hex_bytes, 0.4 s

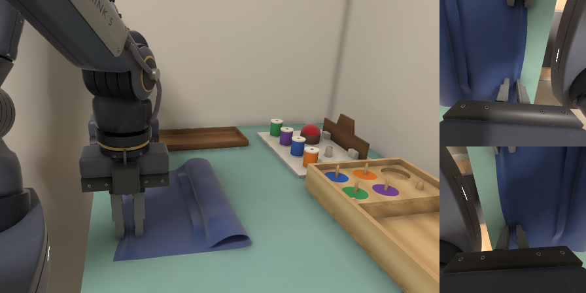R -116 310 446, 0 100 0, 97 0 23, 15. L -152 310 586, 0 100 0, -97 0 -23, 15. Base. Camera 323, 2 37 93, 100 -4 0

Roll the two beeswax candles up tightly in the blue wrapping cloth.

7FD8477FF7F1804801F4D8087C07FF81280180DF50800800800
